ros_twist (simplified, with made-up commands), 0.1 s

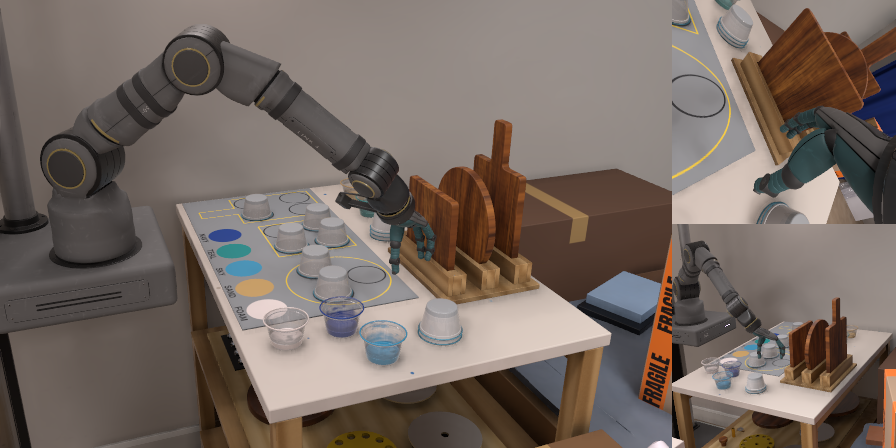R 574 -157 84, 3 -6 -100, 91 42 0, 68, tips 13 -1 104, 20 79 106, 5 80 106. Base. Camera 53 -1148 616, 33 86 -38, 93 -36 0

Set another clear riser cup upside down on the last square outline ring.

twist: {linear: {x: 0.005, y: -0.213, z: -0.004}, angular: {x: 0.00, y: 0.02, z: 0.05}}
gripper: {position: 0.068}
thumb: {thumb_x: 0.000, thumb_y: 0.000, thumb_z: 0.000}
index: {index_x: 0.000, index_y: 0.000, index_z: 0.000}
middle: {middle_x: 0.000, middle_y: 0.000, middle_z: 0.000}
cmd_vel: {linear: {x: 0.000, y: 0.000}, angular: {z: 0.00}}
